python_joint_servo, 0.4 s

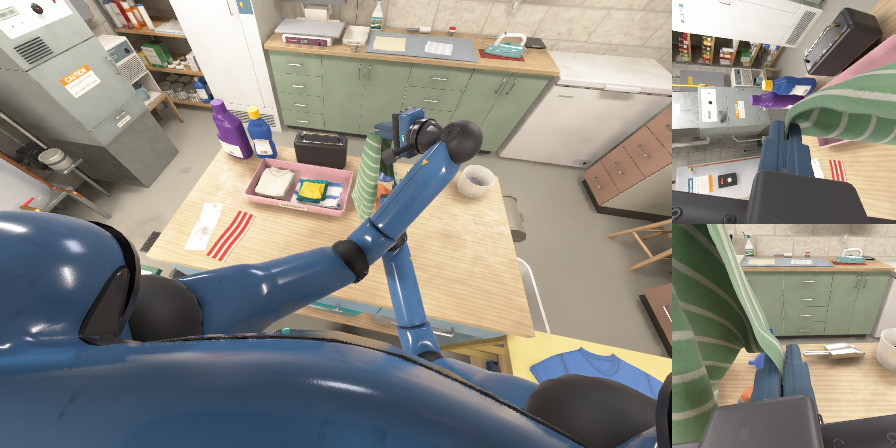R joints -24 1 110 -45 -39 30, 625 -80 297, 99 -4 -13, -1 -98 19, 6. L joints -41 46 91 -69 -104 -46, 625 9 489, 66 63 -42, -31 -28 -91, 2. Torso joints 840. Base. Camera 98 14 851, 52 11 -85, 21 -98 0
right.servo_j([-0.421, 0.026, 1.926, -0.777, -0.681, 0.519])
right.gripper.move(0.006)
left.servo_j([-0.716, 0.795, 1.596, -1.207, -1.822, -0.798])
left.gripper.move(0.002)
torso.move(0.840)
base.move(0.000, 0.000, 0.000)

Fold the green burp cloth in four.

right.servo_j([-0.359, -0.002, 2.041, -0.517, -0.739, 0.091])
right.gripper.move(0.000)
left.servo_j([-0.672, 0.714, 1.786, -1.076, -1.792, -0.957])
left.gripper.move(0.000)
